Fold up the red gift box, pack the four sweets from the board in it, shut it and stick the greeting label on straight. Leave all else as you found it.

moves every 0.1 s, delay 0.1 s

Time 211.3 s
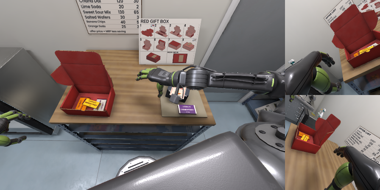C554 R511601335468592522424461551096t515481619i521612621m504613622r487613618l472610598e616557295 L390599285496591542507542410057t515489625i523417626m506417625r490460566l479461559e389571167 E480554

R518496506
hold
hold
R499500500
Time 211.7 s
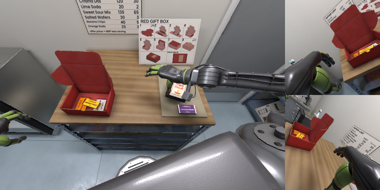C554 R518599338466591525426458552096t515481619i521612621m504613622r487613618l472610598e622550286 L390599285496591542507542410057t515489625i523417626m506417625r490460566l479461559e389571167 E480554

hold
R500500500
R499501500
hold
hold
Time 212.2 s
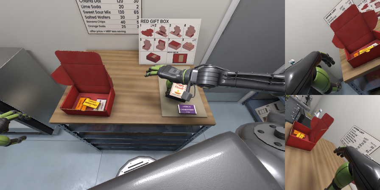C554 R518600338466591525426458552096t515481619i521612621m504613622r487613618l472610598e622551286 L390599285496591542507542410057t515489625i523417626m506417625r490460566l479461559e389571167 E480554

hold
R500499499 B500502498
B499508493
B499517485
R497498498500500500500 B498526476
